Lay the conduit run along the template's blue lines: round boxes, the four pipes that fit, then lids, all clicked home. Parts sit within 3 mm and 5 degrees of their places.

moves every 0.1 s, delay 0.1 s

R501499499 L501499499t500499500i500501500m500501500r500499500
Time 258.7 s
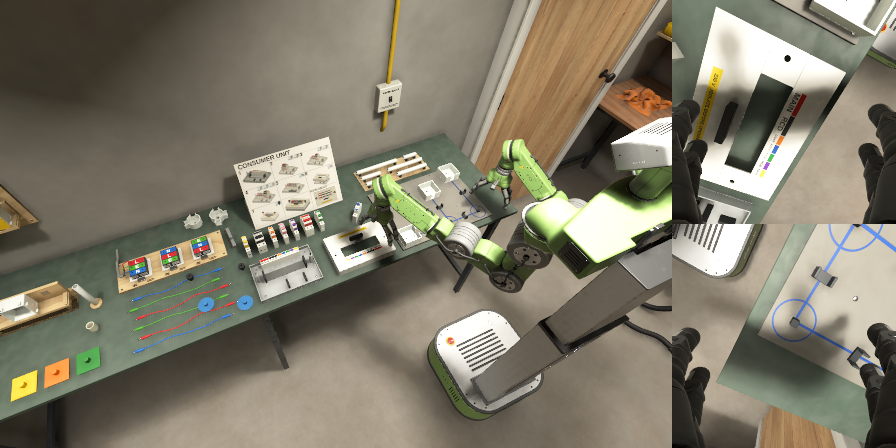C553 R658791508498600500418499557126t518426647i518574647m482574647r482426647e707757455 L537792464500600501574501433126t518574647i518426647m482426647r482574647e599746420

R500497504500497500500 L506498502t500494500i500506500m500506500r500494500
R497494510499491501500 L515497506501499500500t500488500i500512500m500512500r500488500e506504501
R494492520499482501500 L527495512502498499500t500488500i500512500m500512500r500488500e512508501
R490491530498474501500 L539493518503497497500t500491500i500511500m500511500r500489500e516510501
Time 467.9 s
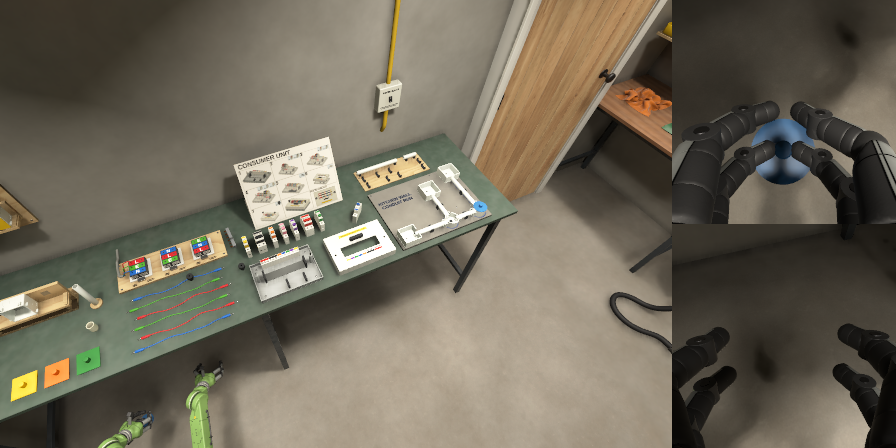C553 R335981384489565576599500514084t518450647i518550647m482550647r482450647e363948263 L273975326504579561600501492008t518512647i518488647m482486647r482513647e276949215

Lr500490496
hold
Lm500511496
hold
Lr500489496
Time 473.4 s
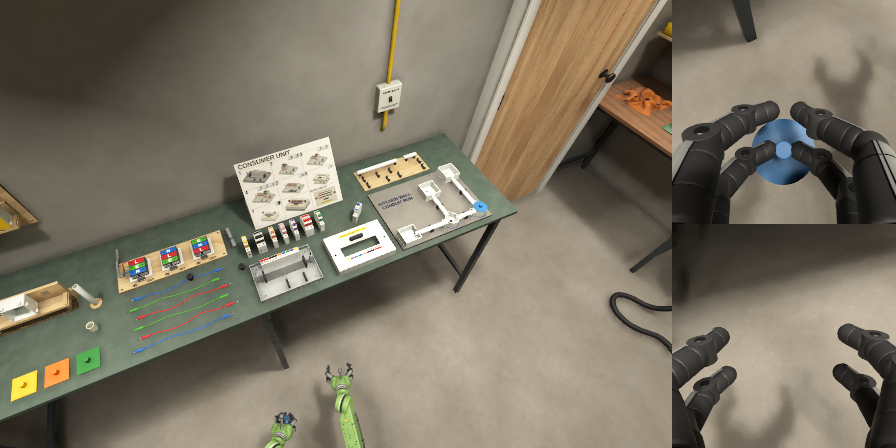C553 R502981383490565576599500513084t518450647i518550647m482550647r482450647e525948261 L442974326507579561599500489008t518512647i518488647m482487647r482513647e438949214

B501425500
B501425500
Lr500480491 B501424500
B500423500
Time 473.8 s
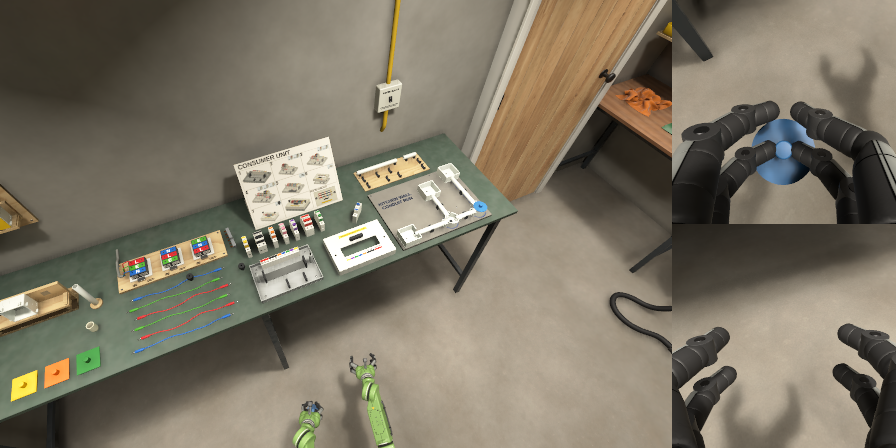C553 R531981396490565576599500513084t518450647i518550647m482550647r482450647e555948273 L472974338507579561599500489008t518512647i518488647m482487647r482513647e468949226

B500423500
Lm500521491 B500423499
B500423499
B501423500
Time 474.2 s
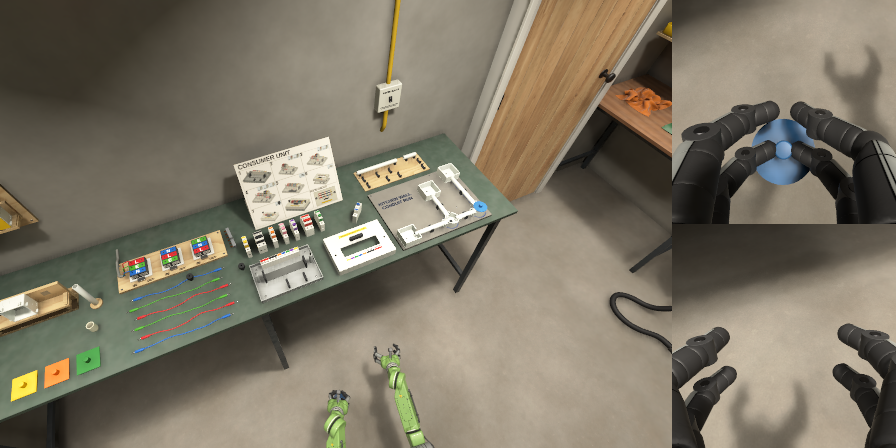C553 R563981408490565576599500513084t518450647i518550647m482550647r482450647e586948285 L503974351507579561599500489008t518512647i518488647m482487647r482513647e499949238

B501423500
B501424500
Lm500521490r500479490 B500424500
B500425500
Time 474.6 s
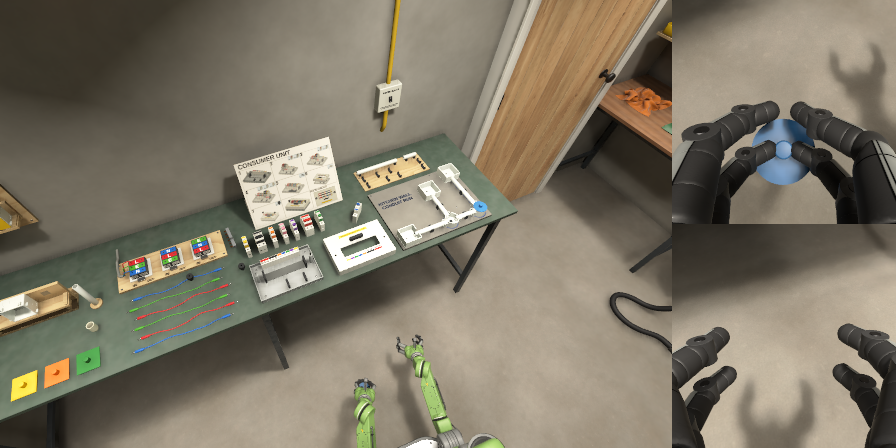C553 R593981420490565576599500513084t518450647i518550647m482550647r482450647e617948298 L534974363507579561599500489008t518512647i518488647m482487647r482513647e530949251

B500426500
B501427500
B501428499
Lm500522490 B500430499
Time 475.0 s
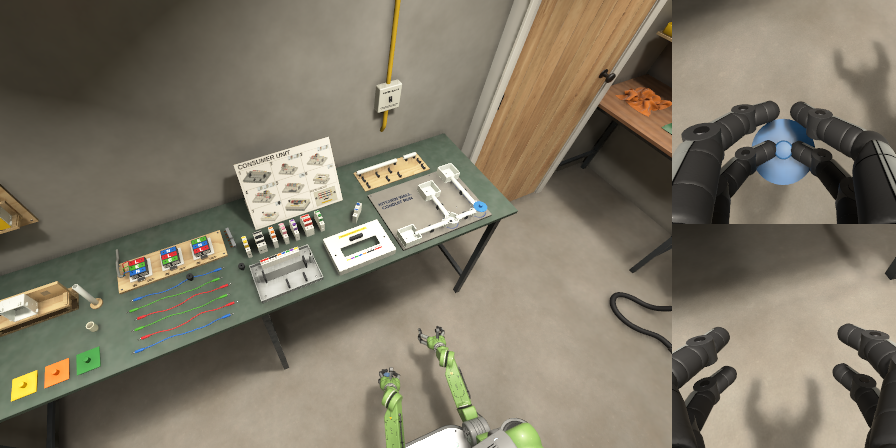C553 R623981432490565576599500513084t518450647i518550647m482550647r482450647e647948310 L563974375507579561599500489008t518512647i518488647m482487647r482513647e560949263

Lr500478490 B500432500
B500433500
B501435500
B501437500
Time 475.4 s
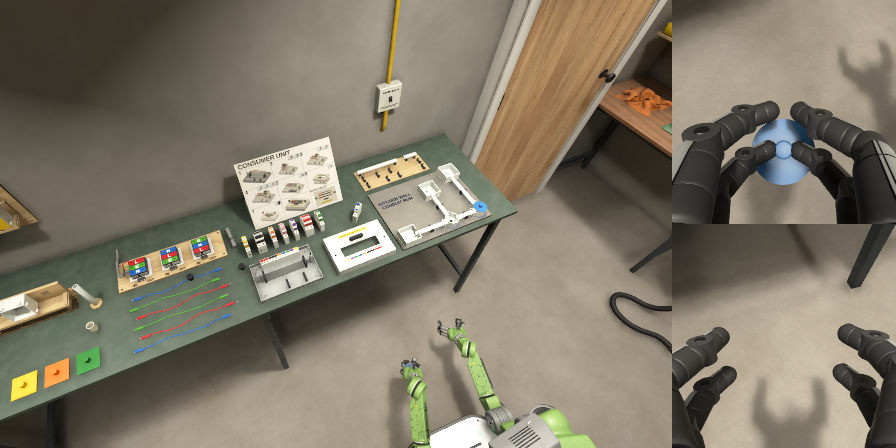C553 R651981443490565576599500513084t518450647i518550647m482550647r482450647e675948321 L591974386507579561599500489008t518512647i518488647m482487647r482513647e588949274

B500439500
Lm500522489 B500441500
B500444500
B501446500
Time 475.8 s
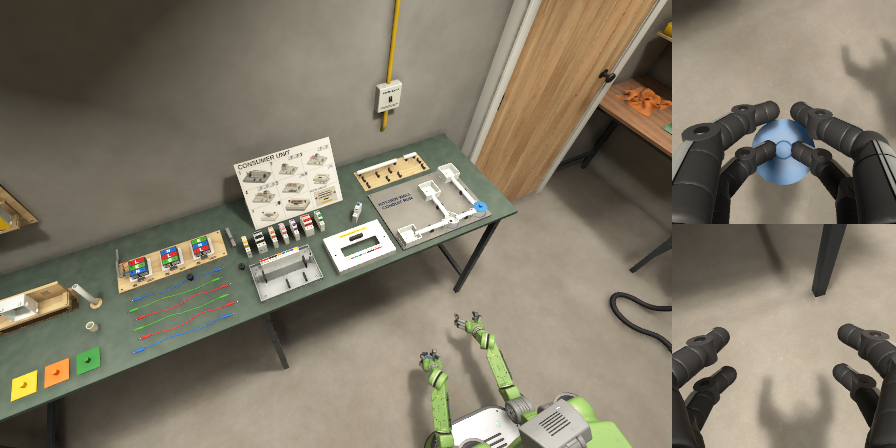C553 R675981453490565576599500513084t518450647i518550647m482550647r482450647e699948331 L615974396507579561599500489008t518512647i518488647m482487647r482513647e612949284

Lr500477489 B500449500
B500451500
B500454499
B501457499
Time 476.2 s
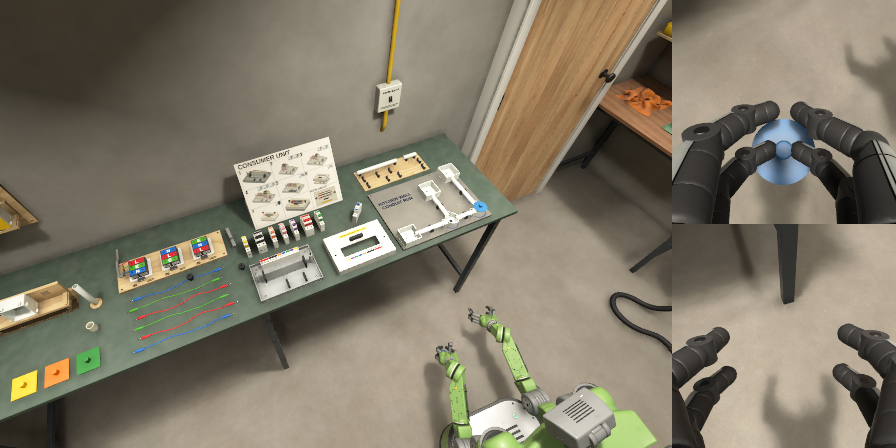C553 R695981461490565576599500513084t518450647i518550647m482550647r482450647e720948339 L636974404507579561599500489008t518512647i518488647m482487647r482513647e633949292

Lm500523489 B501461500
B500464500
B500467500
Lr500476489 B500470500
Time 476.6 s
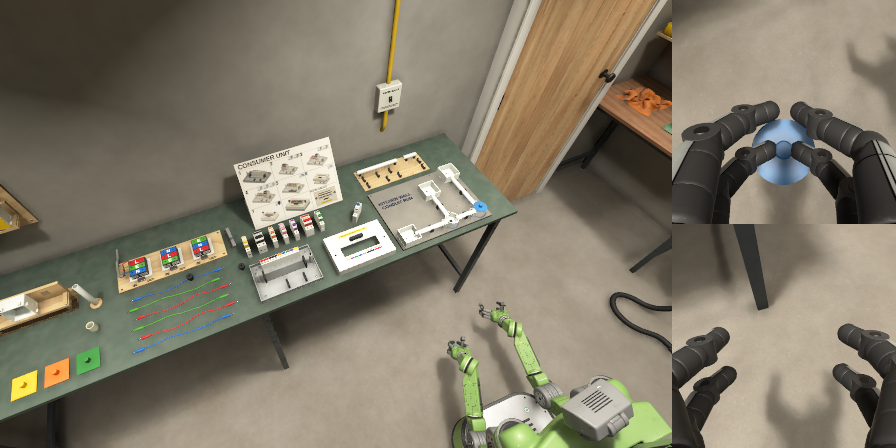C553 R711981467490565576599500513084t518450647i518550647m482550647r482450647e736948345 L651974410507579561599500488008t518512647i518488647m482487647r482513647e649949298

B500473500
B500476500
B500480500
B500484500
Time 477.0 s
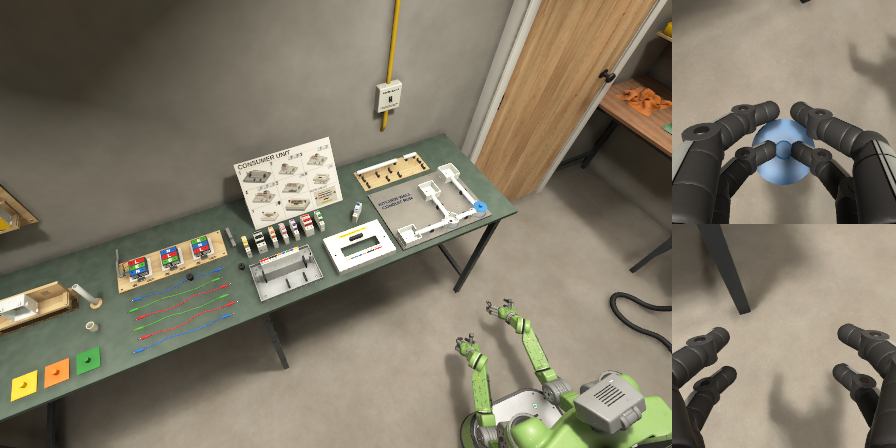C553 R721981471490565576599500513084t518450647i518550647m482550647r482450647e747948350 L662974414507579561599500488008t518512647i518488647m482487647r482513647e660949303

B500487500
B500491500
Lr500475488 B500494500
hold
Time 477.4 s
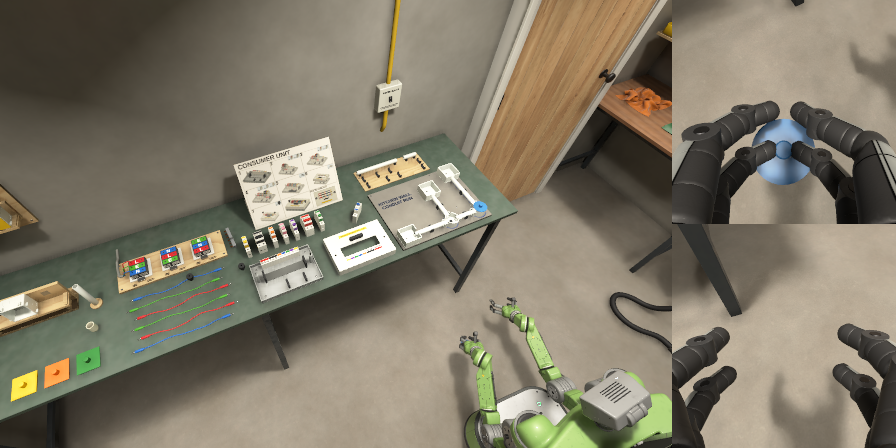C553 R726981473490565576599500513084t518450647i518550647m482550647r482450647e753948352 L666974416507579561599500488008t518512647i518488647m482487647r482513647e666949305

hold
hold
Lm500524488
R500498500 L500498500
R500495500e500495500 L500495500e500495500
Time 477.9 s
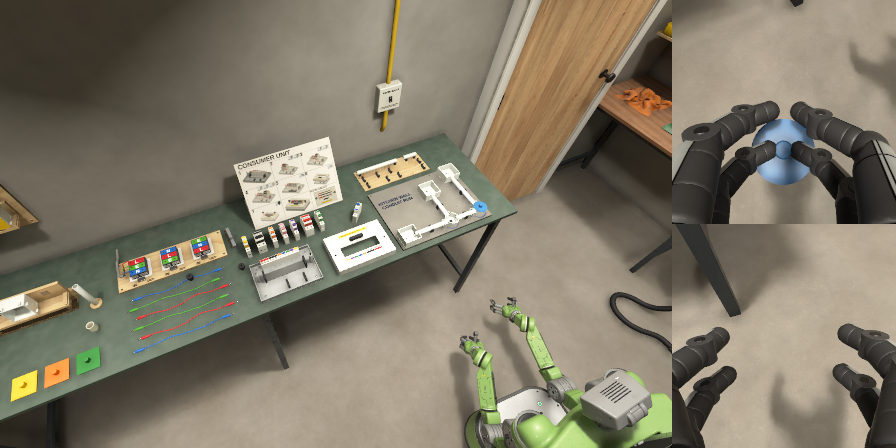C553 R726981473490565576599500513084t518450647i518550647m482550647r482450647e753948352 L666974416507579561599500488008t518512647i518488647m482487647r482513647e666949305

R500490500e500491500 L500491500e500491500
R500487499e500488500 L500488499e500488500
R500485499e500486500 L500486499e500486500
R500482500e500482500 L500482500e500482500
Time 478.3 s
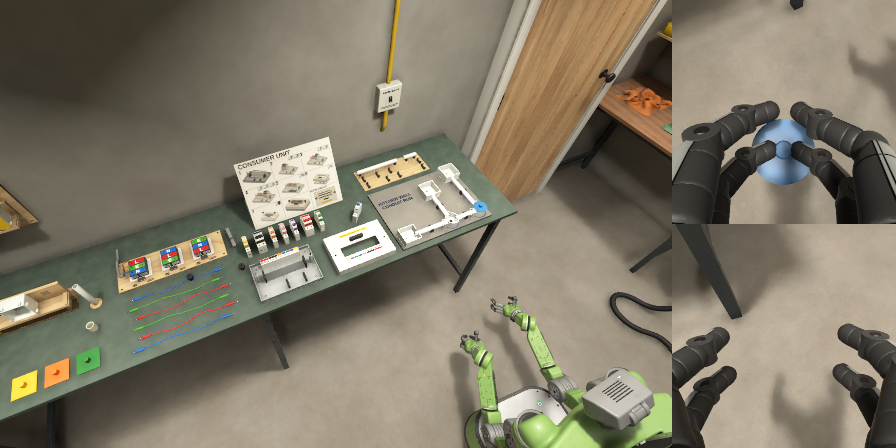C553 R726978473490565576599500513084t518450647i518550647m482550647r482450647e753945352 L666970416507579561599500488008t518512647i518488647m482487647r482513647e666945305

R500479500e500480501 L500479500r500474487e500480500
R500476500e500479501 L500476500e500479501
R500473500e500478501 L500473499e500478502
R500474500e500478500 L500474500e500478501
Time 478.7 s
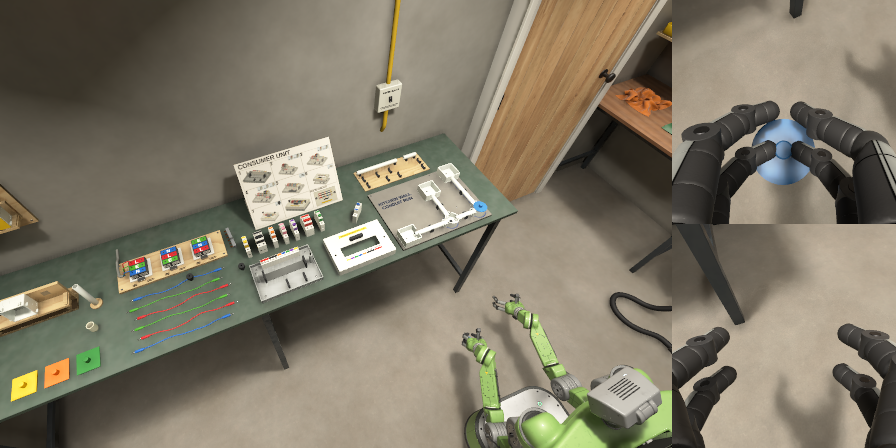C553 R726969473490565576599500513084t518450647i518550647m482550647r482450647e753937352 L666962416507579561599500488008t518512647i518488647m482487647r482513647e666937305

R500477499e500478500 L500477500e500478500
R500478499e500478500 L500478500e500478500
R500478500e500478500 L500478499e500478500
R500478500e500478500 L500479499m500525488e500479500
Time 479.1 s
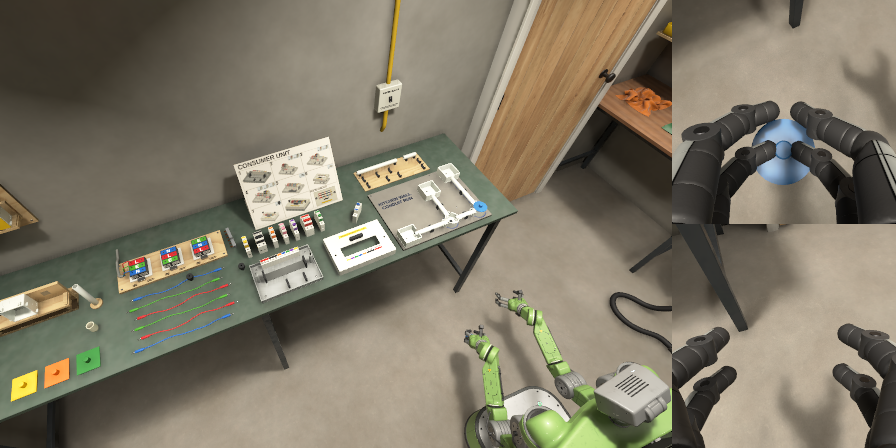C553 R726958473490565576599500513084t518450647i518550647m482550647r482450647e753927352 L666951416507579561599500488008t518512647i518488647m482487647r482513647e666927306

R500478500e500479500 L500479499e500479500
R500478500e500479500 L500478500e500479501
R500477500e500479500 L500477500r500473487e500478501
R500478499e500479500 L500478500e500478500
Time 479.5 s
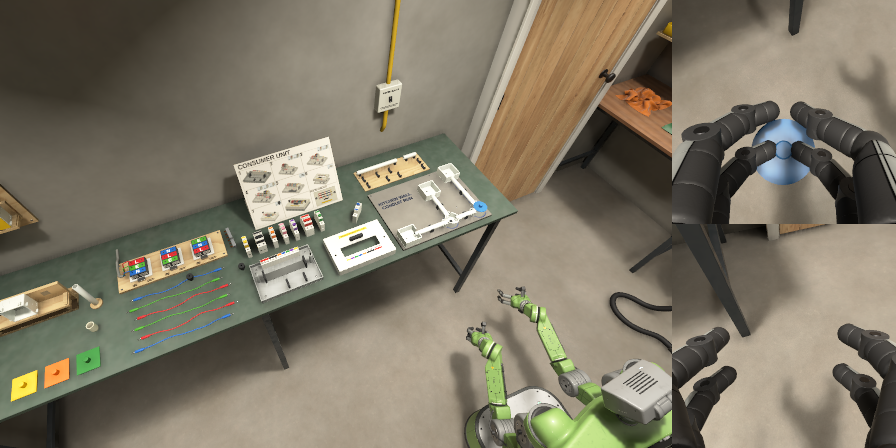C553 R726949473490565576599500513084t518450647i518550647m482550647r482450647e753918352 L666942416507579561599500488008t518512647i518488647m482487647r482513647e666918306

R500478499e500479500 L500478499m500525487r500473486e500479500
R500479499e500479500 L500479499e500479500
R500479500e500479500 L500479500e500479500
R500478500e500479501 L500478500e500479501
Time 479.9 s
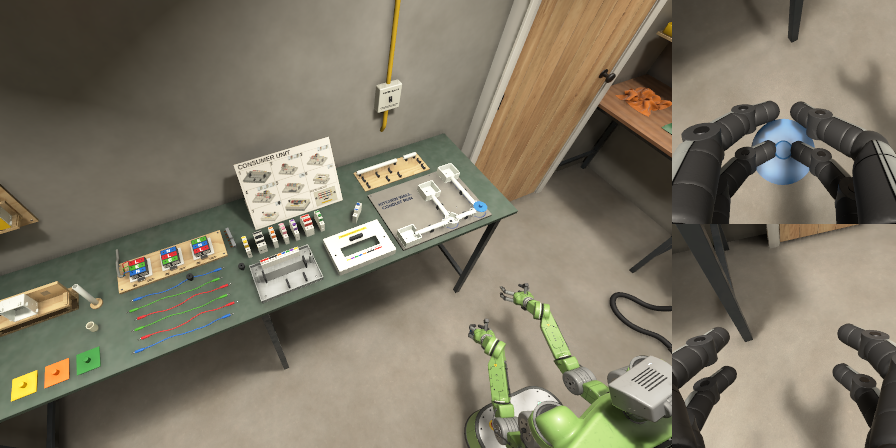C553 R726940473490565576599500513084t518450647i518550647m482550647r482450647e753909352 L666933416507579561599500488008t518512647i518488647m482487647r482513647e666909306

R500478500e500479500 L500478500e500479500
R500478500e500479500 L500479499e500479500
R500479499e500479500 L500480499e500480500
R500479499e500480500 L500479499m500526487e500480500
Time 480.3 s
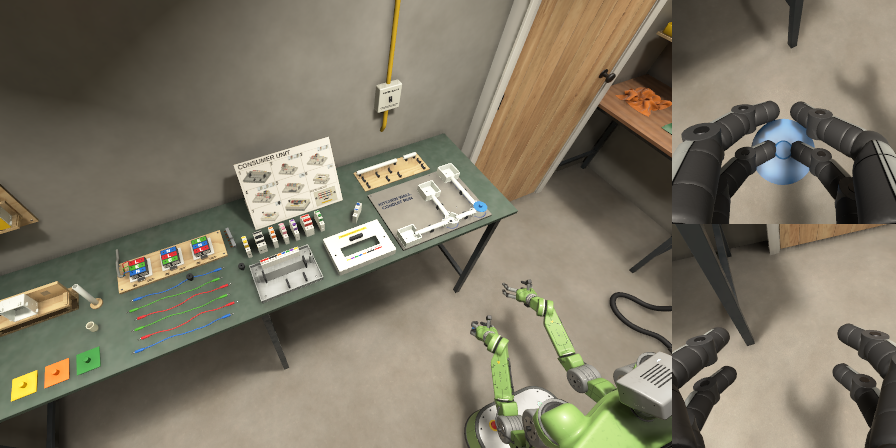C553 R726931473490565576599500513084t518450647i518550647m482550647r482450647e753900352 L666924416507579561599500488008t518512647i518488647m482487647r482513647e666900306

R500480499e500480500 L500479500e500480500
R500478500e500479501 L500478500e500479501
R500478500e500479501 L500478500e500479500
R500479500e500479500 L500479499e500479500
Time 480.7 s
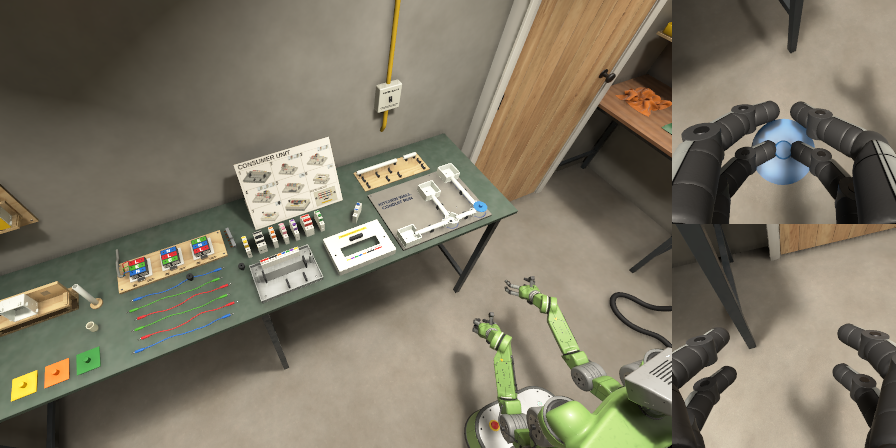C553 R726922473490565576599500513084t518450647i518550647m482550647r482450647e753891352 L666915416507579561599500488008t518512647i518488647m482487647r482513647e666891306

R500479499e500479500 L500479499m500526486e500479500
R500477499e500479500 L500477499e500479500
R500478499e500479500 L501479499r500473485e500479500
R500479500e500479500 L500479500e500479500
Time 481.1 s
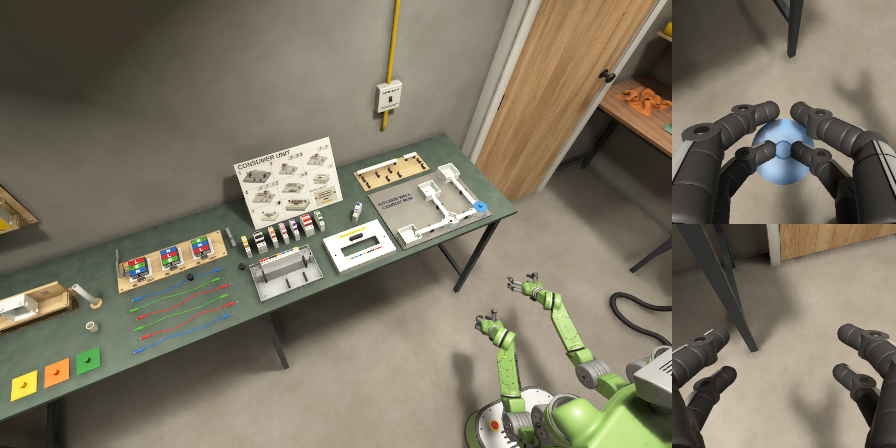C553 R726913473490565576599500513084t518450647i518550647m482550647r482450647e753882352 L666906416507579561599500488008t518512647i518488647m482487647r482513647e666882306

R500478500e500479501 L500479500e500479501
R500478499e500480500 L500479499e500480501
R500479499e500480500 L500479499e500480500
R500480499e500480500 L500479499m500527486e500480500
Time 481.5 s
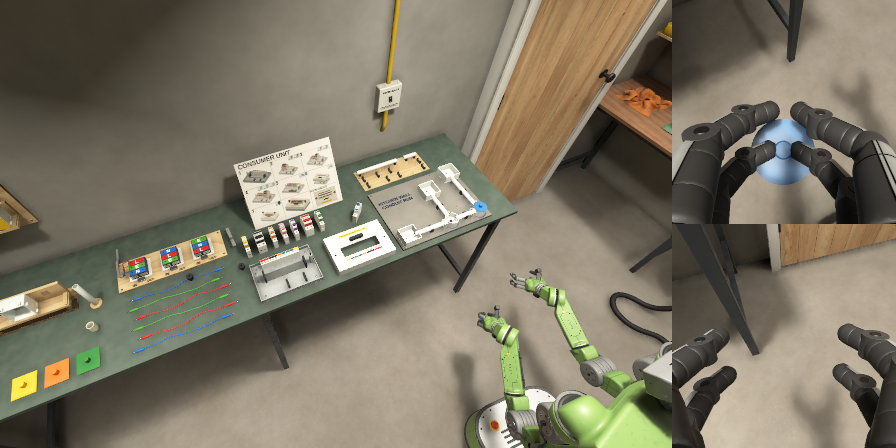C553 R726904473490565576599500513084t518450647i518550647m482550647r482450647e753873352 L666897416507579561599500488008t518512647i518488647m482487647r482512647e666873306

R500479500e500480501 L500479500e500480500
R500479500e500480501 L500480500e500480501
R500479500e500480500 L500480499e500480500
R500480499e500480500 L500480499e500480500
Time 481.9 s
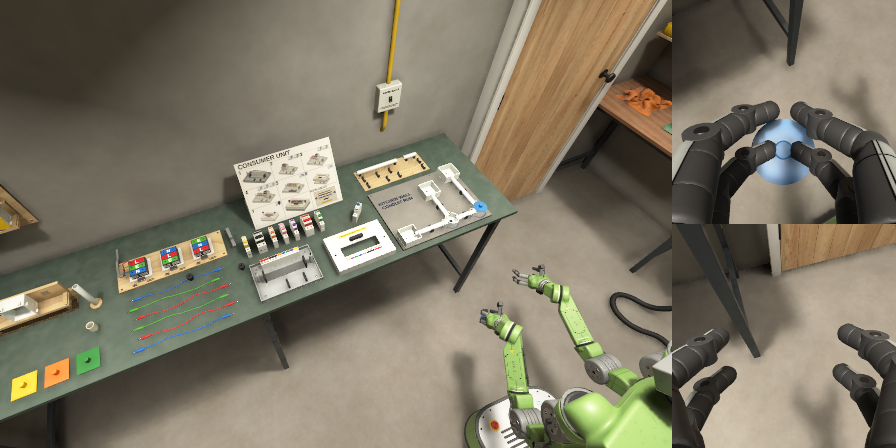C553 R726895473490565576599500513084t518450647i518550647m482550647r482450647e753864352 L666888416507579561599500488008t518512647i518488647m482487647r482512647e666864306

R500480499e500480500 L500479499r500472485e500480500
R500479499e500480500 L500479500e500480501
R500481499e500481500 L500481499e500481500
R500484499e500482500 L500484499e500482499
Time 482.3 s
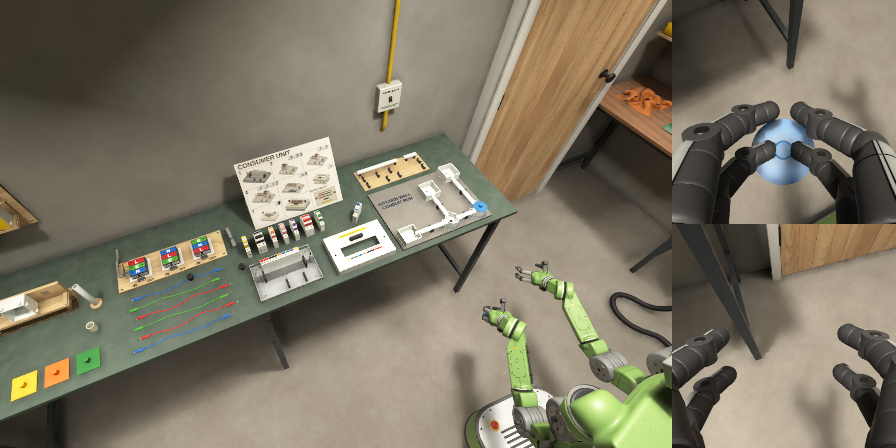C553 R726887473490565576599500513084t518450647i518550647m482550647r482450647e753856352 L666880416507579561599500488008t518512647i518488647m482487647r482512647e666856306

R500487499e500484500 L500488499e500484499
R500490500e500488500 L500491500e500489500
R501494500 L501494499e500494500
Lm500528485
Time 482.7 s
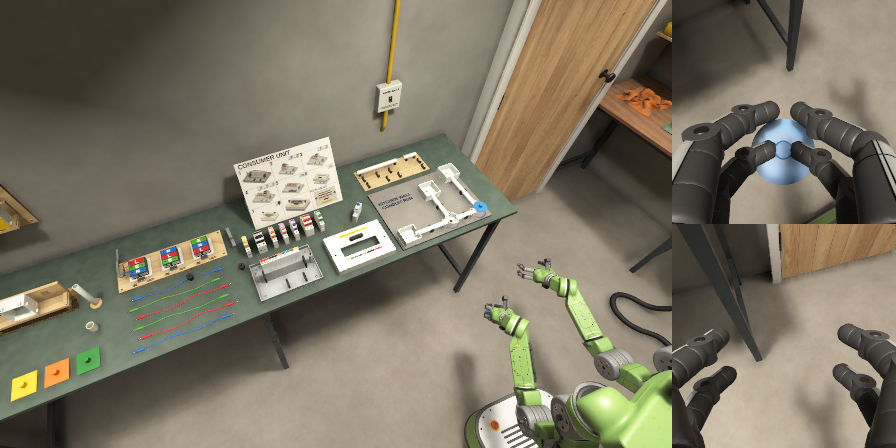C553 R726882473490565576599500513084t518450647i518550647m482550647r482450647e753849352 L666874416507579561599500488008t518512647i518488647m482487647r482512647e666849305

R500498499
hold
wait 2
R500498499 L500498500
R500495499e500497501 L500495500e500496501
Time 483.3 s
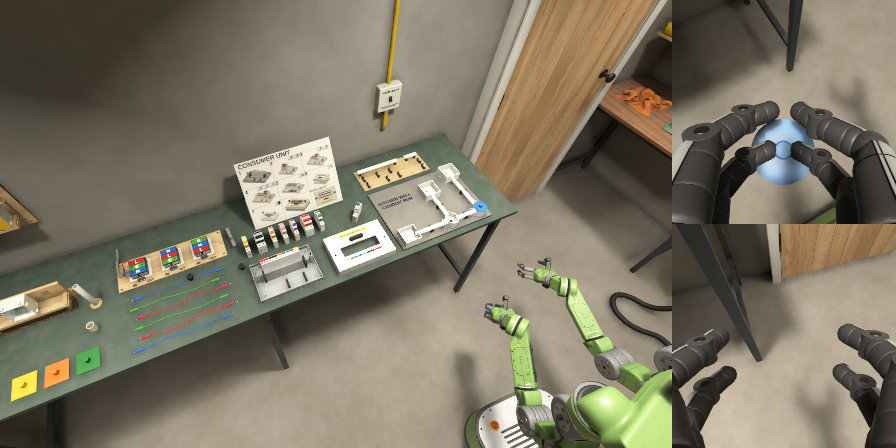C553 R726881473490565576599500513084t518450647i518550647m482550647r482450647e753848352 L667874416507579561599500488008t518512647i518488647m482487647r482512647e666849305

R500491500e500492501 L500491499e500492500
R500487500e500488501 L500488499e500488500
R500484499e500485500 L500484499e500485500
R500481499e500483500 L500481499e500483501
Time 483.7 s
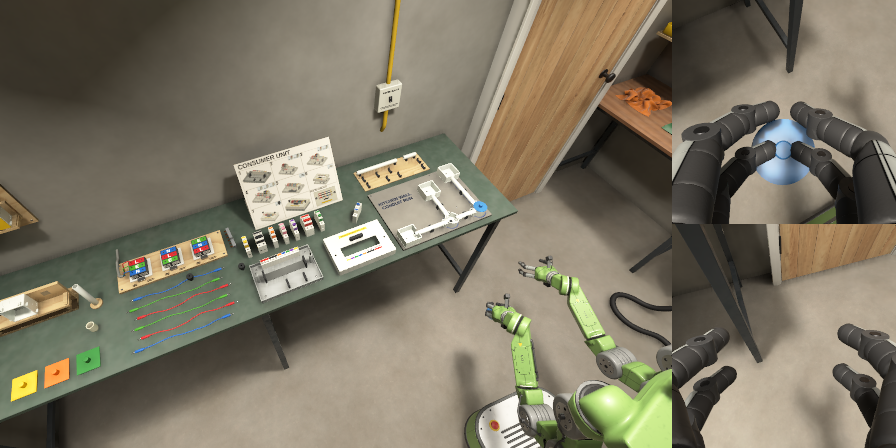C553 R726877473490565576599500513084t518450647i518550647m482550647r482450647e753845352 L667870416507579561599500488008t518512647i518488647m482487647r482512647e666846305

R500477499e500482501 L500477499e500481502
R500476499e500481501 L500476500r500472484e500481502
R500479500e500481501 L500479500e500481501
R500481499e500481501 L500481499e500481500
